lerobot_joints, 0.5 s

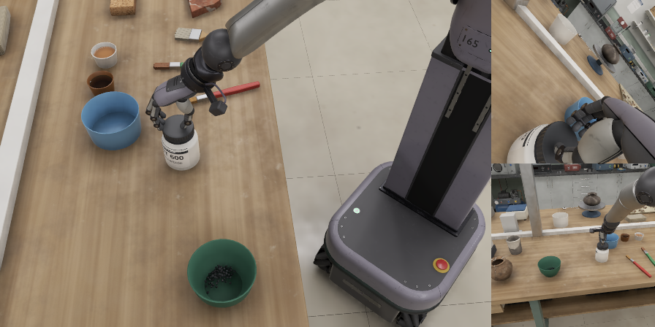R joints 126 -4 -33 92 27 -9 17, 547 -379 112, 2 -1 -100, 61 -79 2, 30, tips 13 21 103, 17 64 106, 4 63 104, -10 63 102. Torso joints 752. Camera 959 157 865, -46 -39 -80, -65 76 -1
{"j1.pos": 125.5, "j2.pos": -4.0, "j3.pos": -32.6, "j4.pos": 92.3, "j5.pos": 26.7, "j6.pos": -9.1, "j7.pos": 17.3, "grip.pos": 37, "thumb_x.pos": 13.0, "thumb_y.pos": 21.2, "thumb_z.pos": 102.9, "index_x.pos": 17.0, "index_y.pos": 64.5, "index_z.pos": 106.3, "middle_x.pos": 3.9, "middle_y.pos": 62.8, "middle_z.pos": 104.5, "ring_x.pos": -10.4, "ring_y.pos": 62.7, "ring_z.pos": 101.9, "t1.pos": 752.4}

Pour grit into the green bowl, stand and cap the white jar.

{"j1.pos": 125.6, "j2.pos": -4.1, "j3.pos": -32.5, "j4.pos": 92.6, "j5.pos": 26.7, "j6.pos": -8.4, "j7.pos": 17.3, "grip.pos": 69, "thumb_x.pos": 11.8, "thumb_y.pos": -3.3, "thumb_z.pos": 103.9, "index_x.pos": 17.2, "index_y.pos": 62.6, "index_z.pos": 105.3, "middle_x.pos": 3.0, "middle_y.pos": 63.8, "middle_z.pos": 105.4, "ring_x.pos": -10.3, "ring_y.pos": 63.2, "ring_z.pos": 101.4, "t1.pos": 751.6}
